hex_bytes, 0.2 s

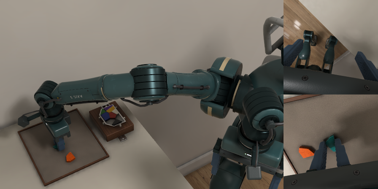R -252 962 806, 0 100 0, -55 0 84, 19. L 216 709 500, 0 100 0, -89 0 45, 110. Base. Camera 984, 0 68 73, 100 0 0

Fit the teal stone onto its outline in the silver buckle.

8008007E180080080EDDD800800800800800800000800800800
